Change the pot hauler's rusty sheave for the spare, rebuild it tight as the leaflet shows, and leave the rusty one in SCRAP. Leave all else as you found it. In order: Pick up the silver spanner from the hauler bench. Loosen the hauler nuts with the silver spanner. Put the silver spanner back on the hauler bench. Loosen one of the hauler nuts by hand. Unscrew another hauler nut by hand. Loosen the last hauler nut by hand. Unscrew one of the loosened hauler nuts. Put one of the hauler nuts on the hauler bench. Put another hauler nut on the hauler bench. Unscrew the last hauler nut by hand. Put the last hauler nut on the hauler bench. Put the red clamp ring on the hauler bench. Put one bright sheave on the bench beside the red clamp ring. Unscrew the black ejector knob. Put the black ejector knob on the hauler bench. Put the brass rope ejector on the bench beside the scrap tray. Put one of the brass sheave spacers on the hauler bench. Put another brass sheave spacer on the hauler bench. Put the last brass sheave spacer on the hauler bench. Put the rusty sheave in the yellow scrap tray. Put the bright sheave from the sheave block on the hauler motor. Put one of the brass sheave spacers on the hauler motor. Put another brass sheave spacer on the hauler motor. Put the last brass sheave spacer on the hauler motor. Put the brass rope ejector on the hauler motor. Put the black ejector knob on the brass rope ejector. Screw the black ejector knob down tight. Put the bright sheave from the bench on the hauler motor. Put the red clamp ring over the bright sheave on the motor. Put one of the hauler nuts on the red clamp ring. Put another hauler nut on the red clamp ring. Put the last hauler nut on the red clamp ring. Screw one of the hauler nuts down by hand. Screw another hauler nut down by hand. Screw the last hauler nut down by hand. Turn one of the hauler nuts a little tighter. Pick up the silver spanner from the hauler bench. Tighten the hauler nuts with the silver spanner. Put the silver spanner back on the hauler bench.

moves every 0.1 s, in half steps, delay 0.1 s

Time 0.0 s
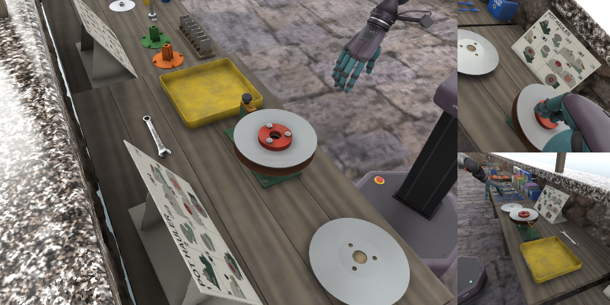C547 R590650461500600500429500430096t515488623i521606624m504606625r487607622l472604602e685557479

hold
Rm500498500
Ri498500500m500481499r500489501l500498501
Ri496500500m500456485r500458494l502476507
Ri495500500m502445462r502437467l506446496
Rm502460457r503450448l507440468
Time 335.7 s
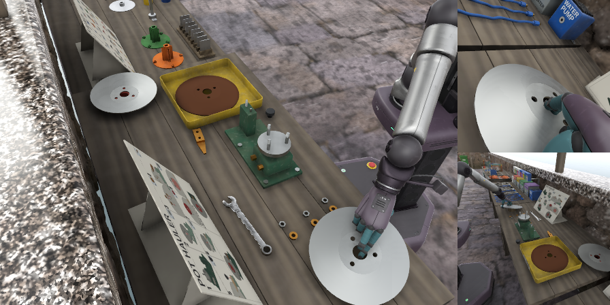C547 R594710375502600503447504415078t521508610i513616619m504585612r490541562l478539556e636607465

hold
R501494504492502501500
R501492504482502503500
R501488504470504503500
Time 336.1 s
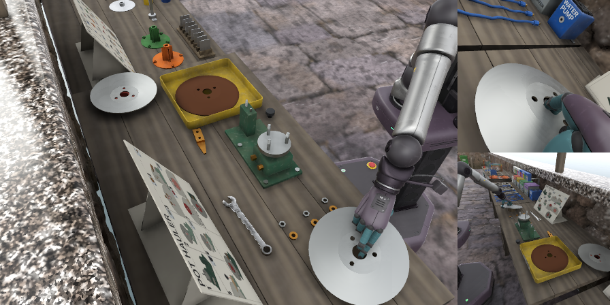C547 R594710375503600501446502416078t521507611i514616619m504585611r490541562l478539556e636607466

R501480504460504505500
R500454502461504507500
R500422500465502510500
R500390500475500510500
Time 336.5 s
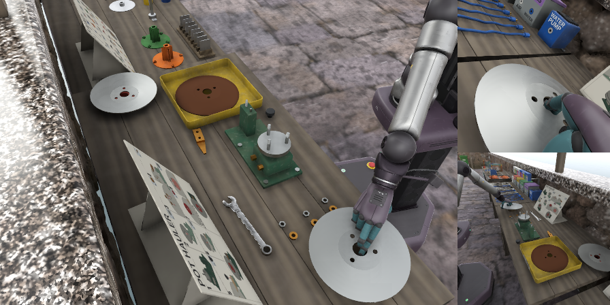C547 R594709374502599486445489417078t521507611i513615619m504585611r490541562l478539556e636606468

R499368506483500509500
R489364520489498508500
R478370538
R463394565493496505500
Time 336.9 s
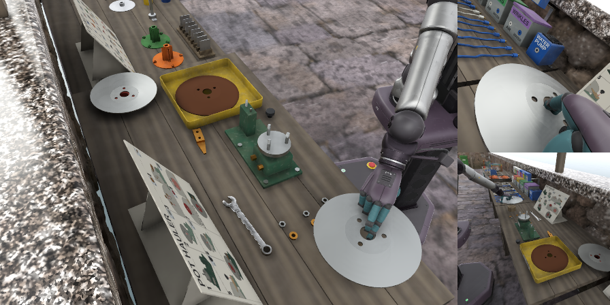C547 R594691375499598479445482418078t521507611i513615619m504585611r490541562l478539556e639601478

R450420588495496505500
R441446606
R435466615495496505500
R428480614495494505500
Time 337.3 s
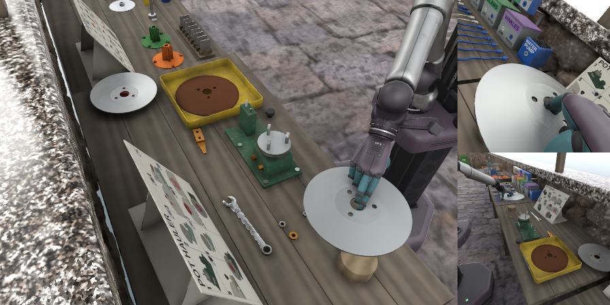C547 R585680390499598479447481417078t521507611i513615619m504585611r490541562l478539556e637597496

R420486611
R415488610494496503500
R416490612496496503500e454518589
R421490617494496503500e459522592
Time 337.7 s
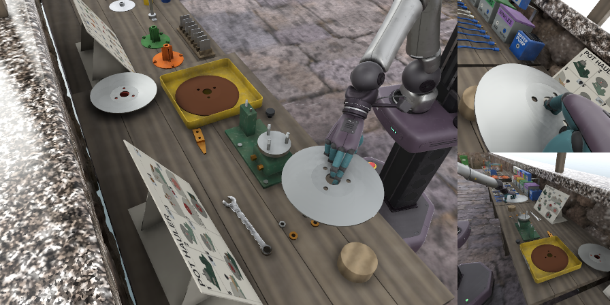C547 R572679407499598479449481416078t521507611i513615619m504585611r490541562l478539556e632598509

R426490622494496503500
R433488627494496503500
R437490631494496503500
R443490630494496503500
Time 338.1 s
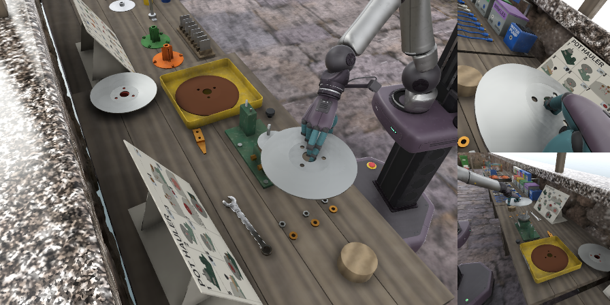C547 R561679426500598479451481415078t521507611i513615619m504585611r490541562l478539556e628601523

R447490629494496503500
R445490627494496503500
R440492624495496505500
R440502612495496505500
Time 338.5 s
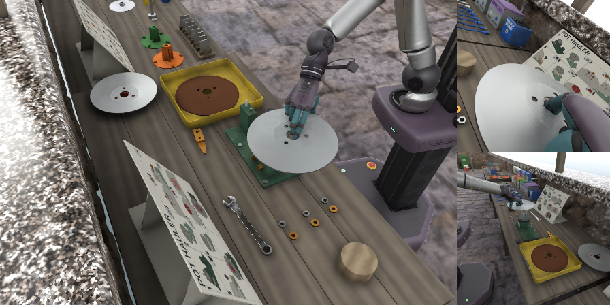C547 R554679444501598478453481414078t521507611i513615619m504585611r490541562l478539556e628603532

R446516597496496503500
R465530565496496503500
R482542536496496503500
R494544513
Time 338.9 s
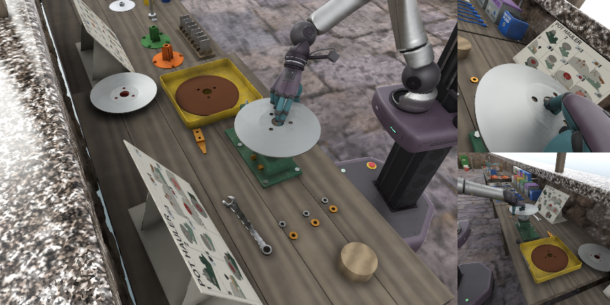C547 R546683458501598479454481413078t521507611i513615619m504585611r490541562l478539556e625609541

R500540502
R500526500
hold
hold
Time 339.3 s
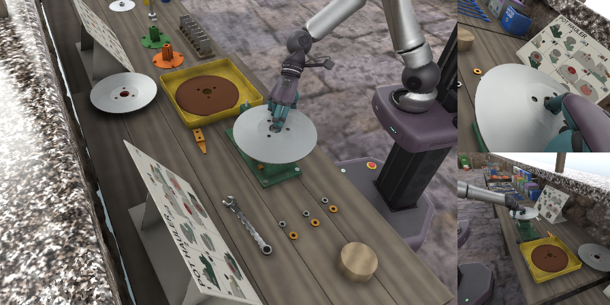C547 R545690459502598479455482412078t521507611i513615619m504585611r490541562l478539556e621612544

R502492502
R502490502493500505500
hold
hold
R502490502493500505500
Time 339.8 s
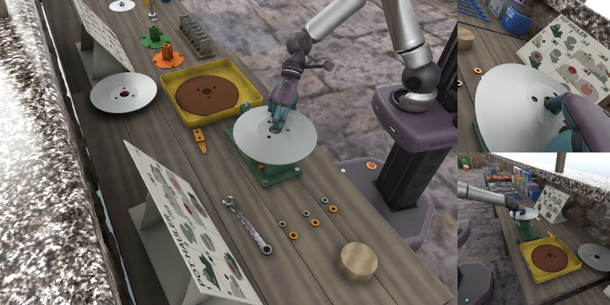C547 R546691459501598478455481413078t521507611i513615619m504585611r490541562l478539556e621613544

hold
hold
hold
hold
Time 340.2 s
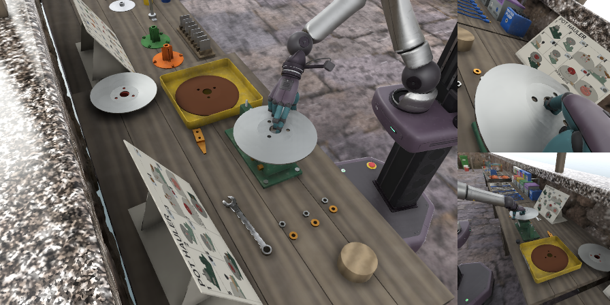C547 R546691459500597478455480413078t521507611i513615619m504585611r490541562l478539556e621613545

hold
R502490500
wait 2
R502492500
R502498500494498503500
R502502498
R502504500
R502504500
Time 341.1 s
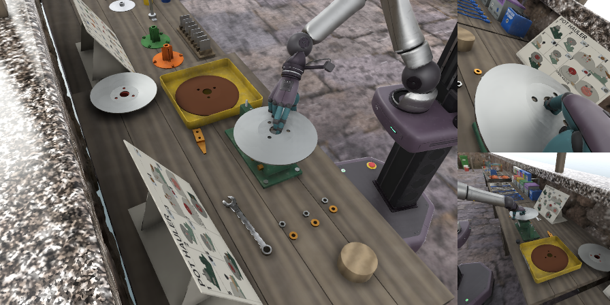C547 R546692458501597478456480412078t521507611i513615619m504585611r490541562l478539556e620614545

R502504502
R502504502
hold
hold
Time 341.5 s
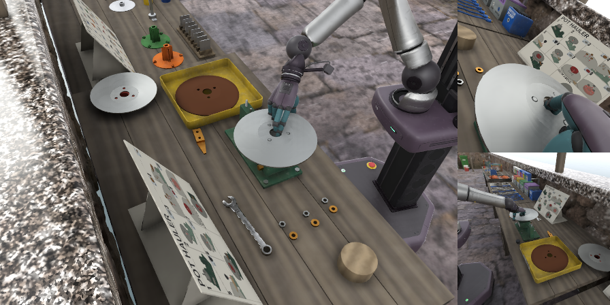C547 R546694458501597477456480412078t521507611i513615619m504585611r490541562l478539556e619614545

hold
hold
R500490500500500500500
R500490500507500495500
R500490498516500489500
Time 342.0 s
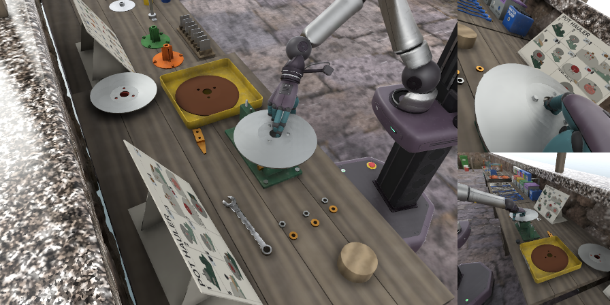C547 R546694458502598479456483412078t521507611i513615619m504585611r490541562l478539556e619614544

R500490498522500486500
R500490500522500488500
R500490500517500491500
R498490500510500496500
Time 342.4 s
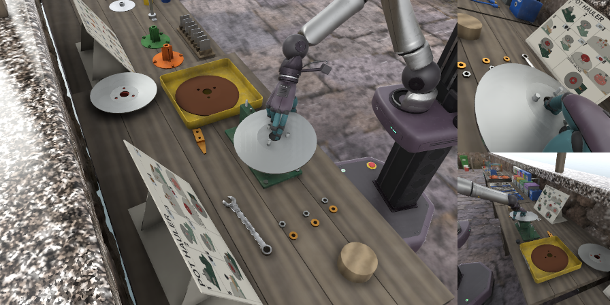C547 R546694459510599491455497411078t521507611i513615619m504585611r490541562l478539556e618610536

hold
R498490500498500502500
hold
hold
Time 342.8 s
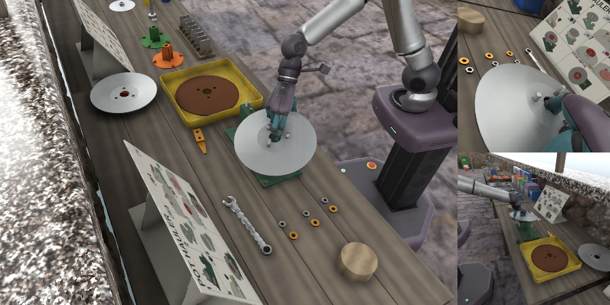C547 R546694459513599496455502411078t521507611i513615619m504585611r490541562l478539556e617609533

hold
Rt495508498i500505497m501475489
Rm500505502
Ri502505497
R498488498i506504498m502507502
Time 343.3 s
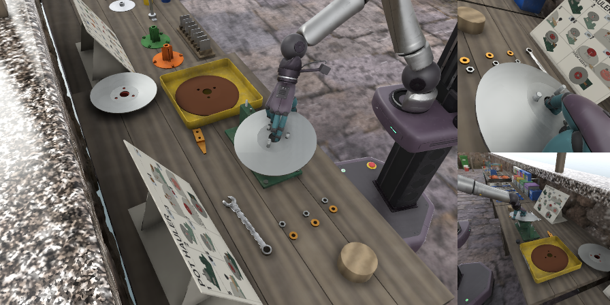C547 R546695459513599496456502410081t522507611i513618617m504587612r490541562l478539556e617609533

Ri504500501m503508500
Rt498503499i502497502m503508500
Rm502508499
Ri500499501m501509499
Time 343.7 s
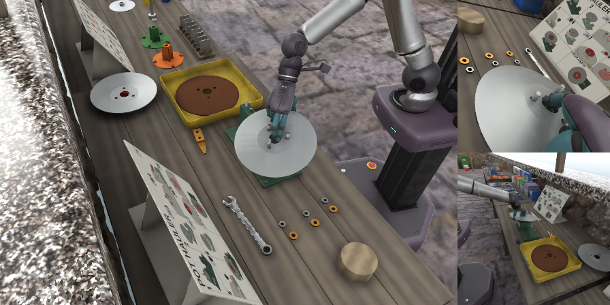C547 R546694460512599495455501411086t520510610i518620617m506602616r490541562l478539556e618609533

hold
R499504494505500495500m498505500
Rt498503499i499500500m498503501
Rm498503501
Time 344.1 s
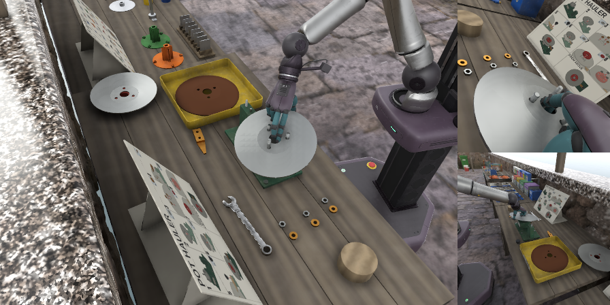C547 R546694459511599493455499411091t520509610i519619618m505611615r490541562l478539556e617609534

Rm500503501
Rm500503500
R501500494502498500500m500503500
R501502494499500504500t498502500m500503500
R503506495496504511500m500503500
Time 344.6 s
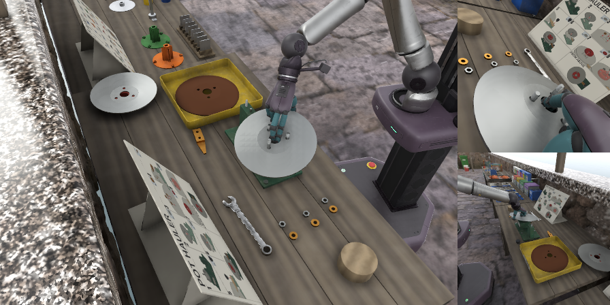C547 R546694460512599495454501411093t520509610i518619618m504616616r490541562l478539556e617609533

R506512497491510520500m500503500
R508516499486514527500t499504499
R510520498481514532500m500502500
R510522500477514532500m500502500
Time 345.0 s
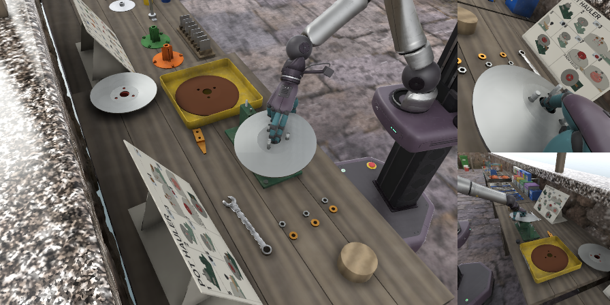C547 R546695459503599490451493413096t518508610i518619618m504619616r490541562l478539556e620609536

R510522500471512531500m500502500
R510520500466508528500m500502500
R508518501466504526500m500502500
R509514503469502522500m500502500
